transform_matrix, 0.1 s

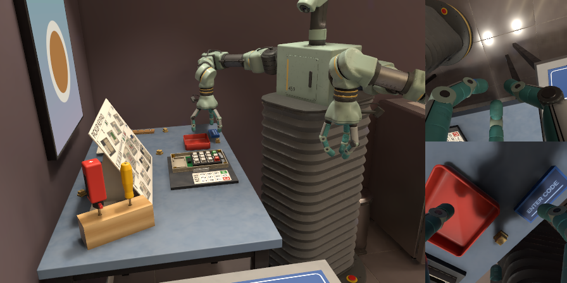R 313 -350 928, 0 1 -100, -96 29 0, 117, tips 0 -67 147, 58 33 147, -58 33 147. L 342 383 1049, 0 0 -100, 17 99 0, 25, tips 0 20 147, 18 -10 147, -18 -10 147. Base. Camera 1148 978 1446, -51 -79 -35, -83 55 -4
right matrix: -0.292 -0.956 0.002 0.313 -0.956 0.292 0.008 -0.350 -0.008 0.000 -1.000 0.928; gripper: 0.117; thumb: 0.000 -0.067 0.147; index: 0.058 0.033 0.147; middle: -0.058 0.033 0.147
left matrix: -0.985 0.170 0.000 0.342 0.170 0.985 -0.004 0.383 -0.001 -0.004 -1.000 1.049; gripper: 0.025; thumb: 0.000 0.020 0.147; index: 0.018 -0.010 0.147; middle: -0.018 -0.010 0.147
base: 0.000 0.000 0.000

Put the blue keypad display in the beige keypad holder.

right matrix: -0.386 -0.923 -0.001 0.287 -0.923 0.386 -0.001 -0.403 0.002 0.001 -1.000 0.928; gripper: 0.118
left matrix: -0.985 0.170 0.000 0.342 0.170 0.985 -0.003 0.383 0.000 -0.003 -1.000 1.049; thumb: 0.000 0.021 0.147; middle: -0.017 -0.010 0.147
